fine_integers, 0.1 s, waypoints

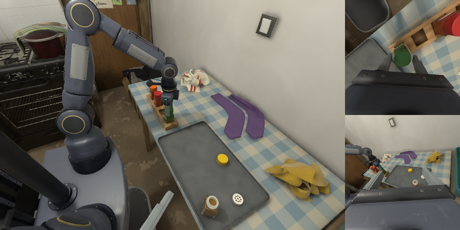R 319 -265 1166, 71 64 -28, 60 -77 -24, 110. L 437 253 926, 0 0 -100, 51 86 0, 57. Base. Camera 264 -300 1453, 23 67 -70, 95 -32 1
31916,-26499,116636,-20770,-5086,-14136,11000,43738,25258,92614,8350,30283,68,5732,0,0,0

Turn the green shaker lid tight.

31889,-26486,116647,-20762,-5091,-14145,11000,43630,25228,92693,1325,31404,67,5732,-17,-3,-3
